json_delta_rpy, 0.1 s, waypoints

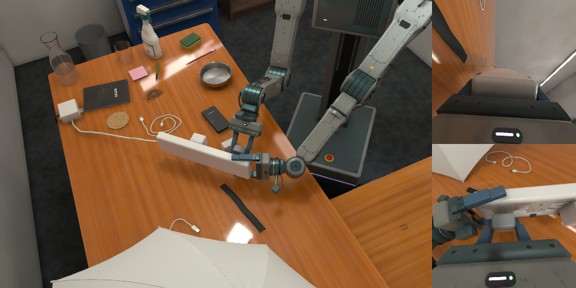R 718 -241 121, 66 -2 -75, -2 -100 0, 44. L 770 -239 106, 28 -96 -1, 4 0 100, 94. Camera 1492 96 1282, -53 -30 -79, -38 92 -9

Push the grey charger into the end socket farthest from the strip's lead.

{"right": {"position": {"x": 2.9, "y": -0.1, "z": 1.3}, "grip": 0.30}, "left": {"position": {"x": -2.0, "y": 1.2, "z": 2.5}, "rotation": {"roll": -1.3, "pitch": 0.3, "yaw": -0.2}, "grip": 0.75}}
